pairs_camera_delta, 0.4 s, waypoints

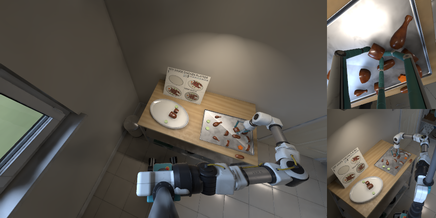R 687 208 1038, 1 49 87, 23 85 -48, 31, tips 0 -44 199, 10 5 200, -9 5 200. Base. Camera 1036, -1 -49 -87

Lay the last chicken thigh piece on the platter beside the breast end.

position x=+0 y=-11 z=-20 grip=-14 thumb thumb_x=+0 thumb_y=+7 thumb_z=-1 index index_x=-1 index_y=-5 index_z=-1 middle middle_x=+1 middle_y=-6 middle_z=-1 | base forward=+0 left=+0 turn_left=+0.0
